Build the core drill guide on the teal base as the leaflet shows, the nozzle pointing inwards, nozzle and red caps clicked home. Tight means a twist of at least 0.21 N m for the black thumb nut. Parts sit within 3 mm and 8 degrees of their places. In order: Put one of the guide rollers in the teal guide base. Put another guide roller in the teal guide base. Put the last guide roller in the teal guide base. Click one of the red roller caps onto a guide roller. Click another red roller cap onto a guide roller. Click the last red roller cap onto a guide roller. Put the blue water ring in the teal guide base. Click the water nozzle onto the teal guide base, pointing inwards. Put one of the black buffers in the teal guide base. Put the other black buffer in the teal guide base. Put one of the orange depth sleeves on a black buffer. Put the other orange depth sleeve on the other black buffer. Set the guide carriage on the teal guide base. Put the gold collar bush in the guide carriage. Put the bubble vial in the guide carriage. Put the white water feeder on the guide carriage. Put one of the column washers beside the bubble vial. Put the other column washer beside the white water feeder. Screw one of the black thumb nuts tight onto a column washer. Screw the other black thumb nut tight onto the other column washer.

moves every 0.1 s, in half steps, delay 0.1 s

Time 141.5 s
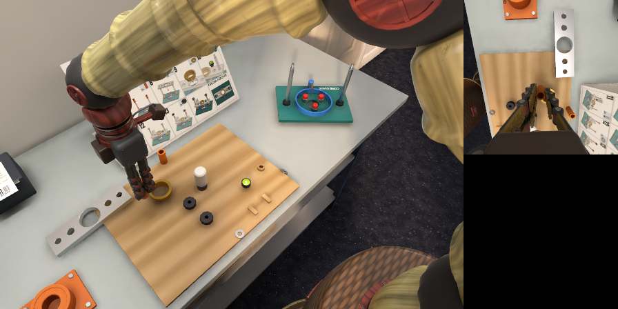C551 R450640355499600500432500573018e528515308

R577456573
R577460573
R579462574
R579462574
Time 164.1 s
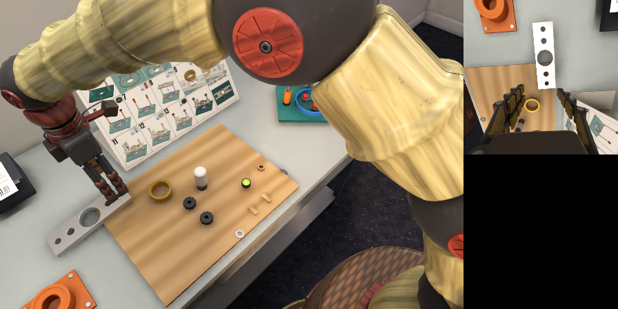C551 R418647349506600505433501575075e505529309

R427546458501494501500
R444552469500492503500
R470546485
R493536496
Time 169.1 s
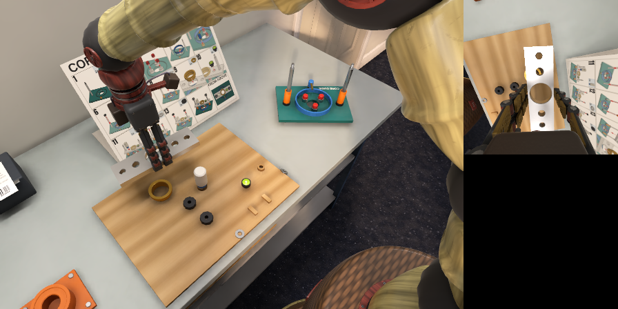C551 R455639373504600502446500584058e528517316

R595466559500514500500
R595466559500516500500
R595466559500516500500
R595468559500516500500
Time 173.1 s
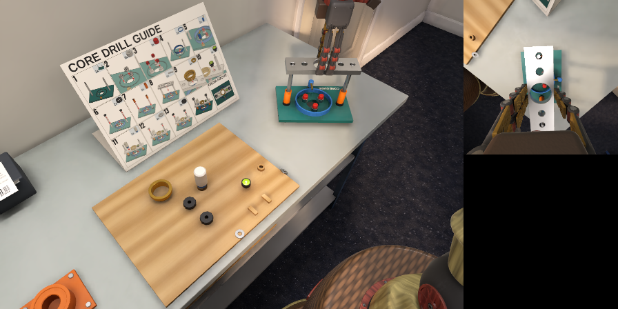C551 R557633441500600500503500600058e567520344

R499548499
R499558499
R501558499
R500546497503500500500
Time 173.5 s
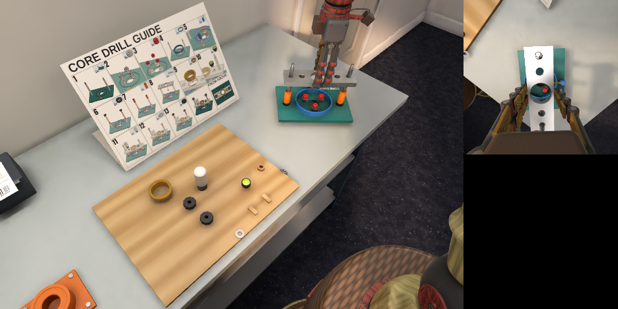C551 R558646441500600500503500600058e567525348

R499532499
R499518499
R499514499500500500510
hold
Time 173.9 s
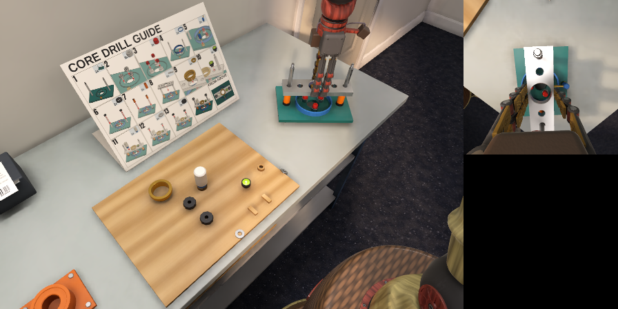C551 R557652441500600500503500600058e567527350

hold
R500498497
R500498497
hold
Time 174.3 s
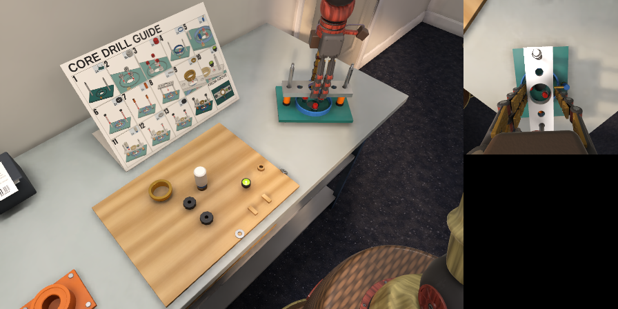C551 R557652441500600501503499600068e566527350

hold
hold
Re498500514
hold
R500486497
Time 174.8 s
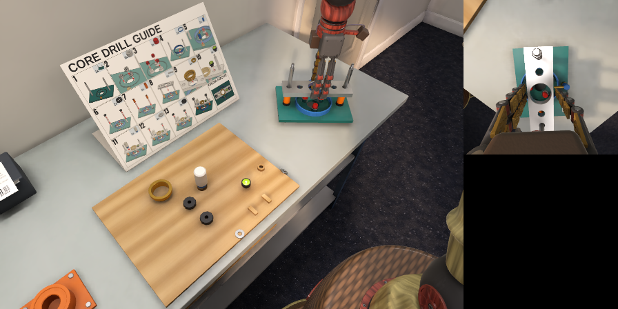C551 R557652441500600501503499600068e566526351

R500464497
R494436492500500500507
R483412484500502500500
R465406470500504500500
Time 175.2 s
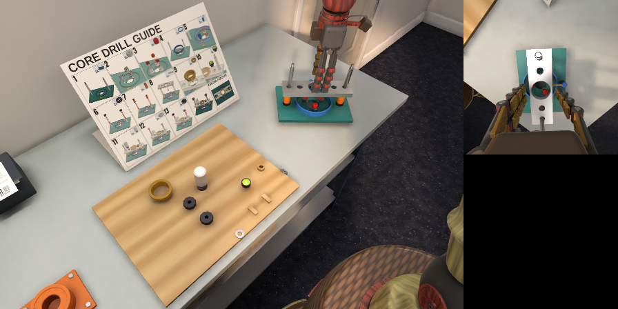C551 R555639439500600501504499600068e566522346

R448410456500506500500
R432424447
R423436441
R419450437
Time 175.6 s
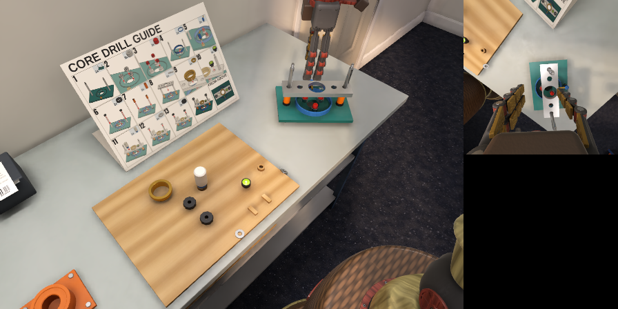C551 R543625430500600501506499600075e562514333

R415460436
R412468433
R410474432497498500500
R409480431
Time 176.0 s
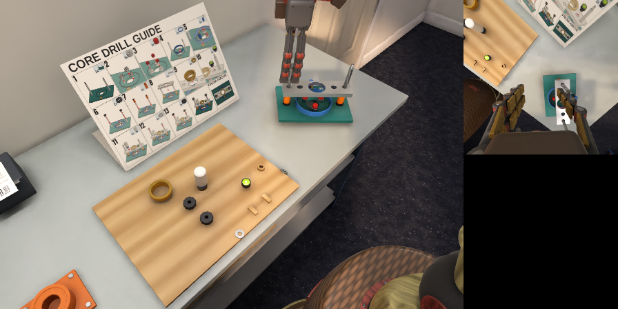C551 R525619417500600501506499600075e558509323

R407486432499496501500
R406492431499496501500
R409496431499494501500
R409500431499494501500
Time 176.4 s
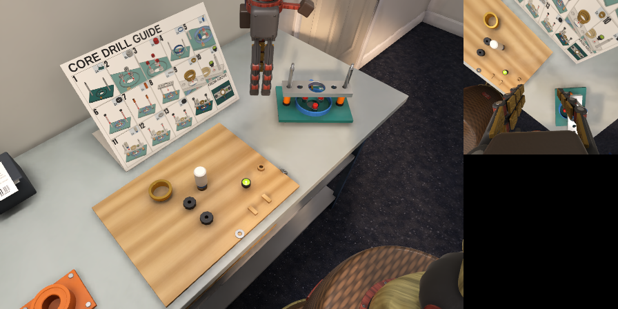C551 R504617401501600501503499600075e553507316

R409506431499494501500
R409512433499496501500
R410516435499496501500
R410520435499494501500
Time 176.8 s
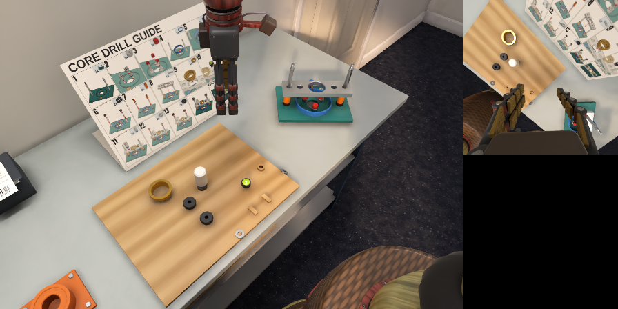C551 R487619389501600501500499600075e547508312

R410524435
R412532436499496501500
R415538439
R419546440
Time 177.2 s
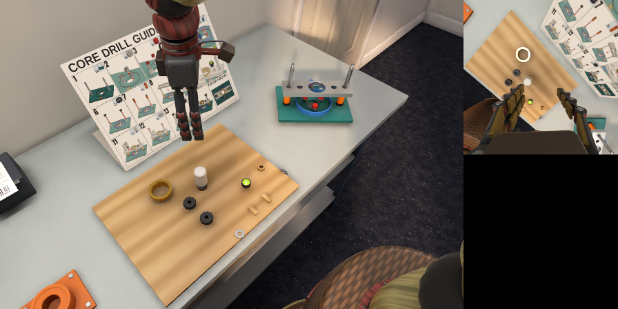C551 R466627374501600501497499600075e539510311

R422556443497498503500
R431566448
R438578455
R452586466
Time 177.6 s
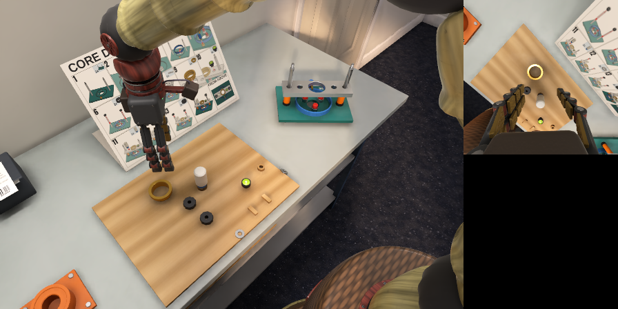C551 R452642363501600500496500600075e528516312

R470588477500498503500
R486576489
R498556496500498503500
R503532500
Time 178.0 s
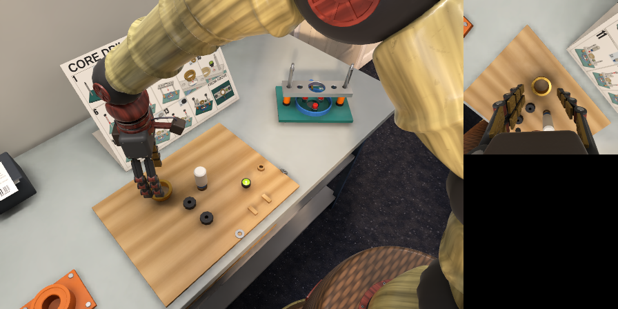C551 R449656361500600500495500600075e520522315

R504512501
hold
R503498500
hold
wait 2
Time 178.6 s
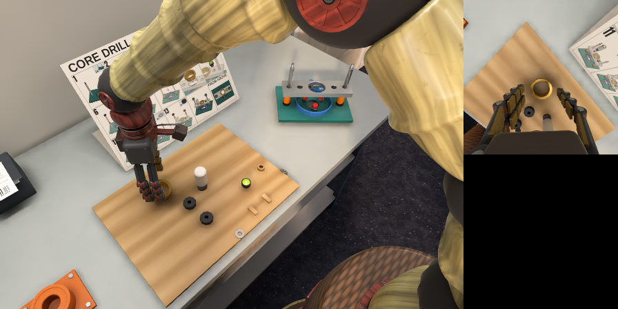C551 R449657361500600500495500600075e519522315

R506498503
hold
hold
hold
R503512500
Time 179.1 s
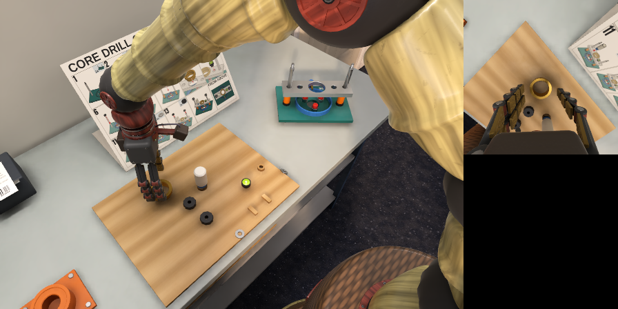C551 R449657362500600500495500600075e520522315

R501526499501500499500
R503534500
R500524500
R503512500
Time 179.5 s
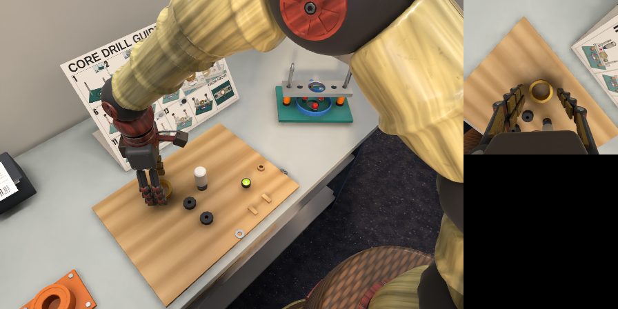C551 R449664362501600500495500600075e517525317

R503502500
hold
R503496500501498501472
hold
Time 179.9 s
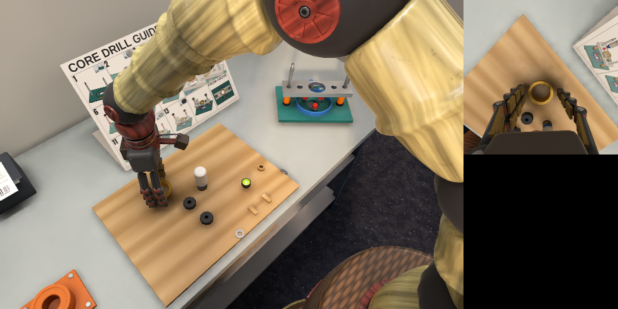C551 R449664362500600501494499600075e517526317

R503496500500500500500
hold
R503498500
hold
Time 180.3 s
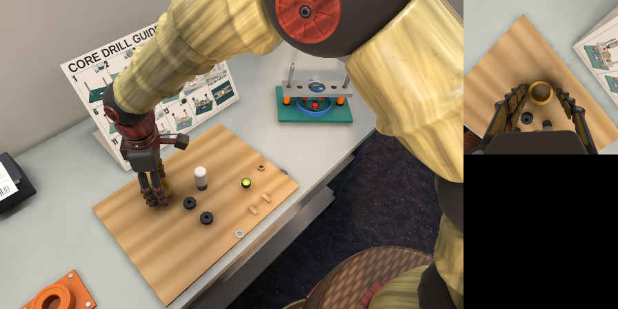C551 R449664362501600501495499600060e517526317

hold
hold
hold
hold
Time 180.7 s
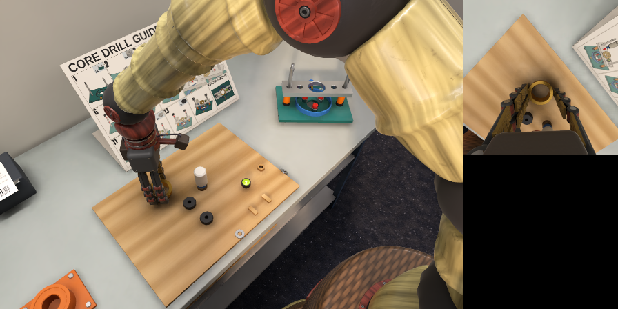C551 R449664362501600501495499600057e517526317

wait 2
R503474500
R507448501
R516416509499498501500
R532402519500496500500
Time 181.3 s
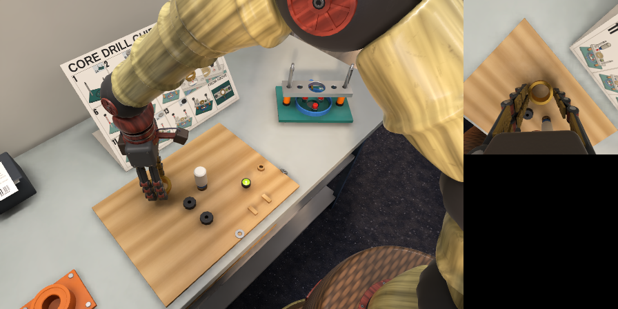C551 R450656362500600501494499600057e521521315

R548400534500496500500
R562410542500496500500
R574422553
R582434558
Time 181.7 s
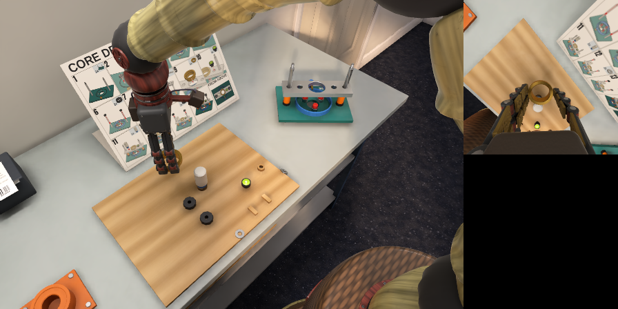C551 R464636372499600500491499600057e533514313

R588444561500502497500
R591450564
R593458565501502499500
R595466565501504499500
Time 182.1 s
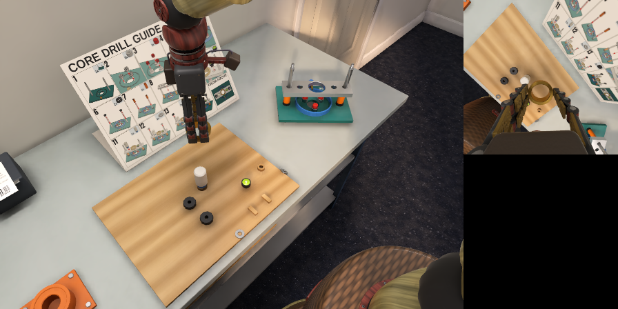C551 R480628384500600500492500600057e543510313

R597470566
R598474568500504497500
R598480568500506500500
R597484569501506499500
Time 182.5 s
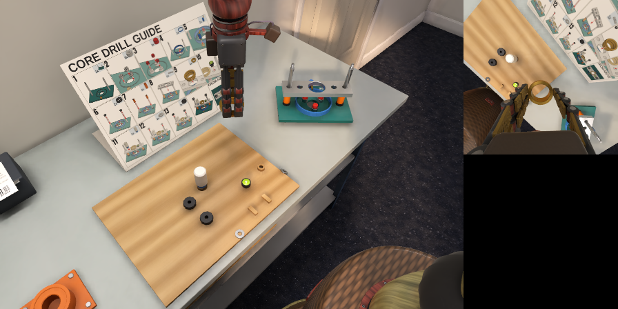C551 R502623399499600500496500600057e550509316

R598486568501504499500
R598490568501504499500
R598496568
R597498569501504499500
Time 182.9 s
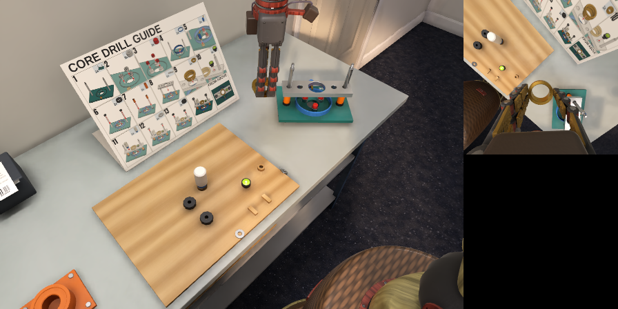C551 R519622412499600500498500600057e556510322

R595504568
R595510568
R595516565
R594522567
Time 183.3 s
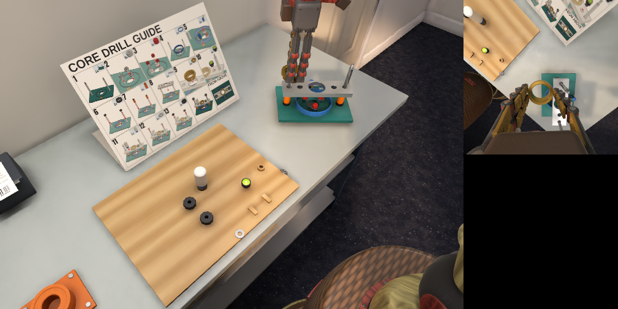C551 R538624426500600500499500600057e561513331

R591536564501502499500
R582548558
R565562545501504499500
R545568531503506497500
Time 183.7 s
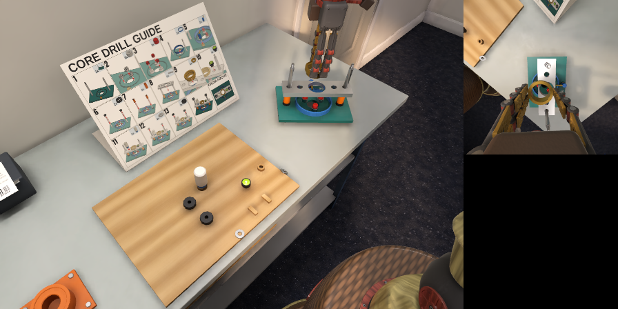C551 R555634439500600499501501600057e566520343

R523560513
R506542503
R500520497
hold
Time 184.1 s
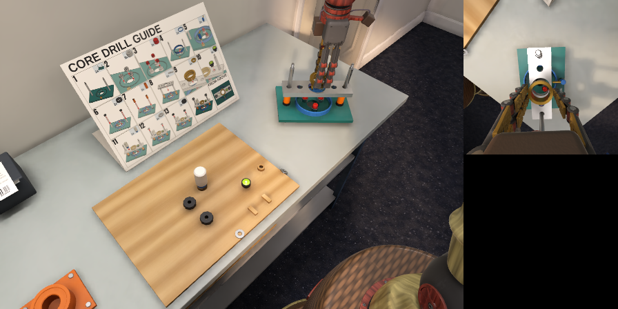C551 R558644441501600501503499600057e567524347

hold
R500496497
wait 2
R498496496
R497496494
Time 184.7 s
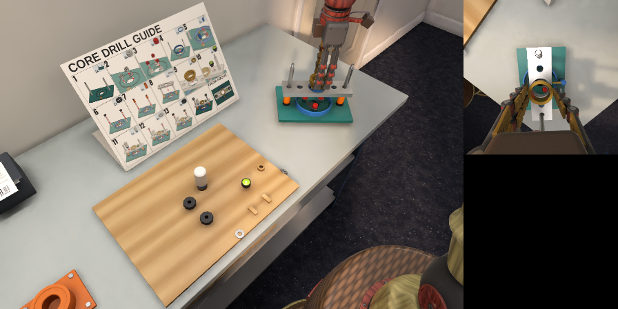C551 R558644441501600500503500600057e567524347

hold
hold
hold
R499502499500500503500
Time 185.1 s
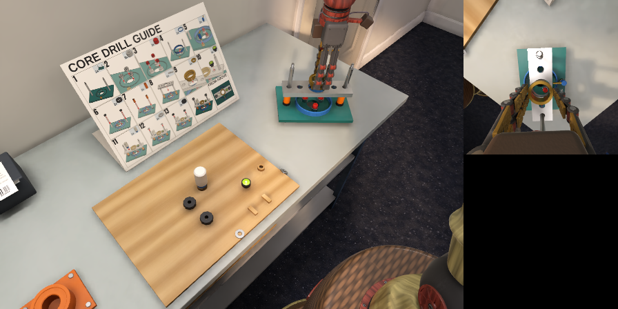C551 R558644440501600501503499600057e567524347

R497508500500500506500
R500514500
R501514499
R500512497
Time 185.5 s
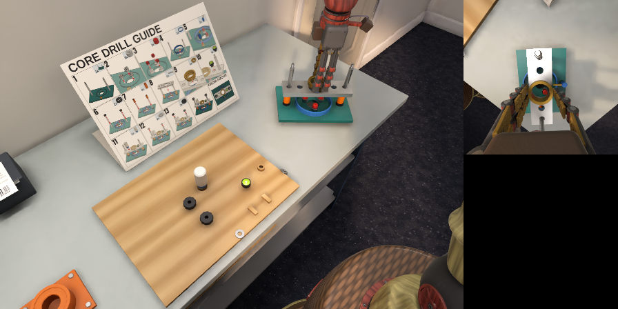C551 R558647441498600500503500600057e567525349

R498508496500500500511
R500504497
hold
R500496497
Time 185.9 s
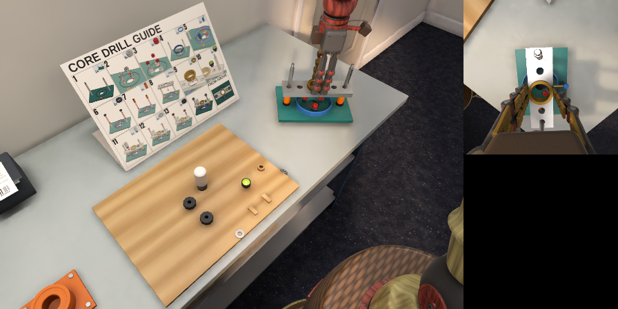C551 R558649441498600500503500600064e567526349

hold
hold
Re497496509
hold
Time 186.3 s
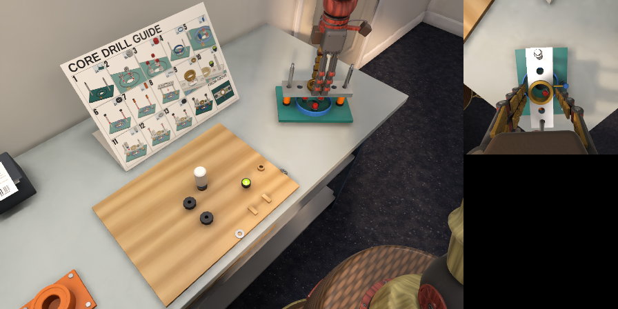C551 R557649441498600500503500600068e567525349

hold
hold
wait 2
R500476497
R497454492500500500473
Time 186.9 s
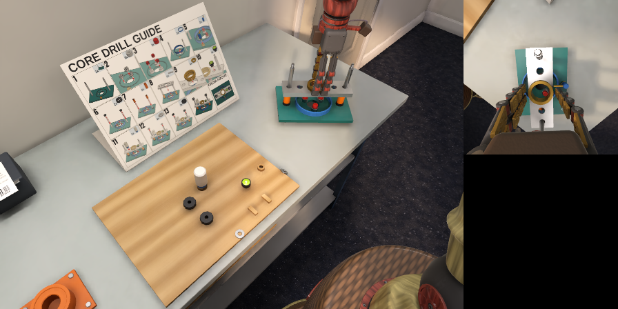C551 R557649441498600500503500600068e567525349

R479440469501502499500
R460444440500506500500
R444456422500508500500
R438470414500508500500
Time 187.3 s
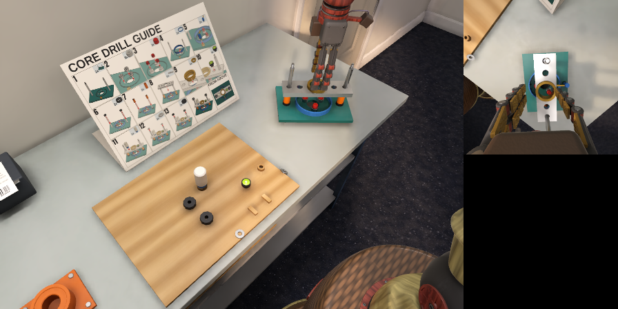C551 R552638433499600501505499600065e565517338

R436484410497508500500
R434490410497508500500
R434496410497508500500
R434500407497506500500
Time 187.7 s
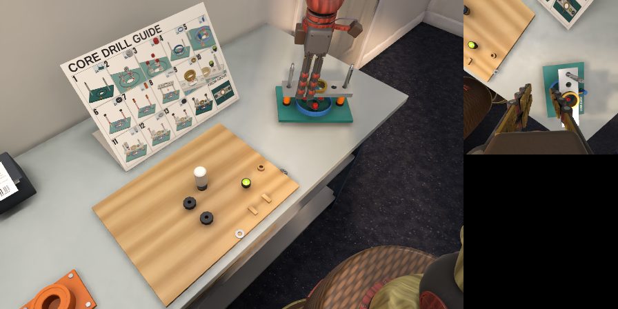C551 R537635413499600501512499599041e561511325

R434504407499506501500
R434508410499504501500
R434512410
R434514410497502500500
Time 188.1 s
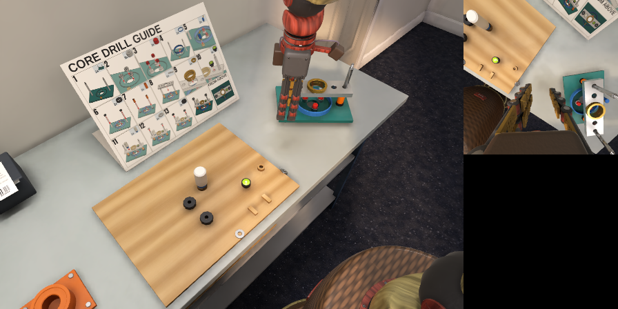C551 R525637397500600501515499599041e558508314

R435518411
R437524413e480494478
R439534416499500501500e477498484
R441540420e473504491
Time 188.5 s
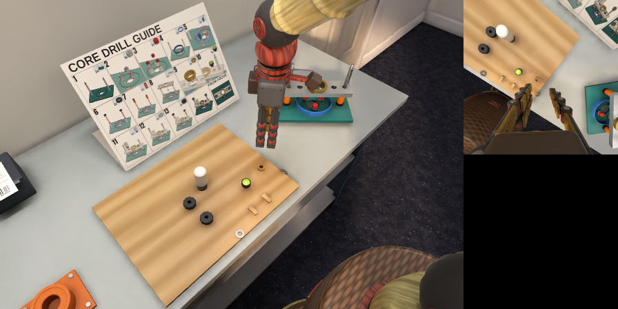C551 R510643377500600501516499599041e555506308

R453552434499496501500e469512504
R466556454499494501500e468516517
R484552476499494501500e471518525
R496540493e478516523
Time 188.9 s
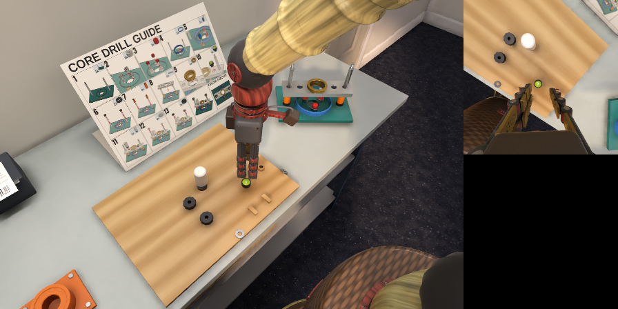C551 R502652366501600501513499599041e549509309

R503520500e488510516
Re495504509
hold
hold
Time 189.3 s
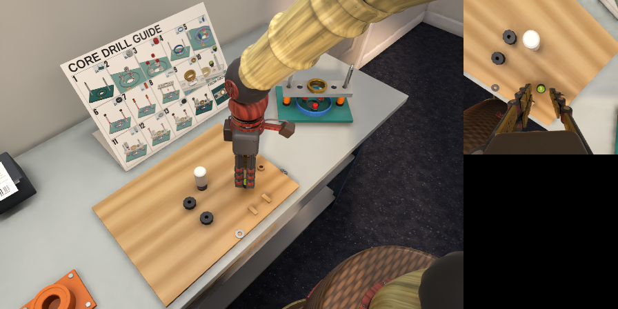C551 R502657366500600500512500599041e548510310

hold
hold
R501498501
R503498503
hold
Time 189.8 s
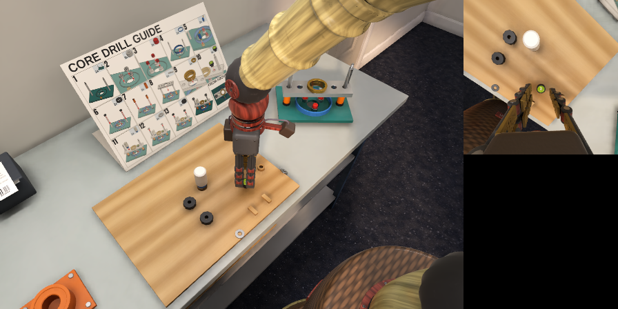C551 R502657366500600500512500599041e548510311

hold
hold
R504508498
R504520498
R504526498
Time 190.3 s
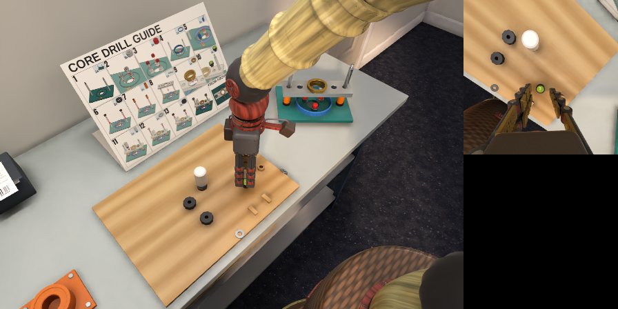C551 R503659366500600500512500599041e547511312

R503524500
R503520500
R503516497
R501508499
